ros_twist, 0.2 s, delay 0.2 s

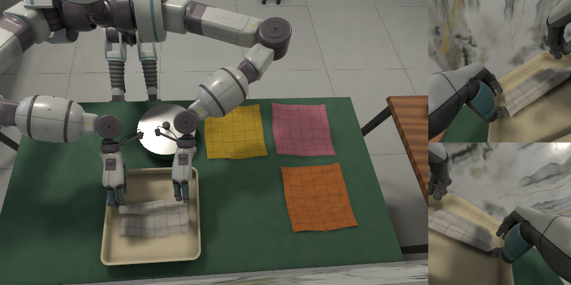R 787 70 889, 42 -1 -91, 91 -2 42, 33, tips 21 32 153, 30 85 155, 6 85 154. L 782 284 892, 41 -1 -91, -91 1 -41, 39, tips 21 -28 153, 30 -88 155, 5 -88 154. Base. Camera 1040 332 1850, -42 8 -90, 7 100 5

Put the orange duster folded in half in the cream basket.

right_twist: {linear: {x: -0.018, y: 0.002, z: 0.074}, angular: {x: 0.04, y: 0.64, z: 0.00}}
right_gripper: {position: 0.039}
right_thumb: {thumb_x: 0.000, thumb_y: -0.006, thumb_z: 0.000}
right_index: {index_x: 0.000, index_y: 0.006, index_z: 0.000}
right_middle: {middle_x: 0.000, middle_y: 0.008, middle_z: 0.000}
left_twist: {linear: {x: -0.013, y: 0.003, z: 0.072}, angular: {x: -0.01, y: 0.60, z: 0.00}}
left_gripper: {position: 0.047}
left_thumb: {thumb_x: 0.005, thumb_y: 0.014, thumb_z: 0.000}
left_index: {index_x: 0.000, index_y: -0.010, index_z: 0.000}
left_middle: {middle_x: 0.000, middle_y: -0.011, middle_z: 0.000}
cmd_vel: {linear: {x: 0.000, y: 0.000}, angular: {z: 0.00}}
